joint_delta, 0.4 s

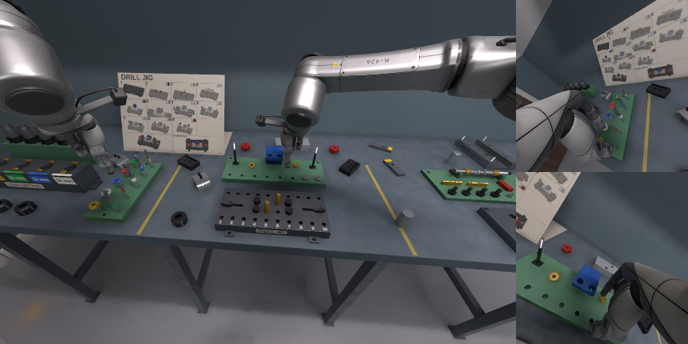R joints 105 46 -90 97 -107 72 -97, 638 -39 107, -1 0 -100, 100 -9 -1, 31, tips 13 18 134, 16 84 136, 7 47 80, -11 44 71. L joints 121 99 -101 127 -100 92 -87, 461 380 192, 0 0 -100, -71 -70 0, 15, tips 15 -28 134, 16 -73 135, 7 -47 80, -11 -43 71. Torso joints 615. Base. Head 5 40. Camera 140 9 464, 76 7 -65, 9 -100 0

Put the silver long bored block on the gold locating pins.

R452470507315516417314515t498490499i500510499m500500499r500500500 L500500500500500500500499t500500500i500501500m500501500r500500500 B500500500
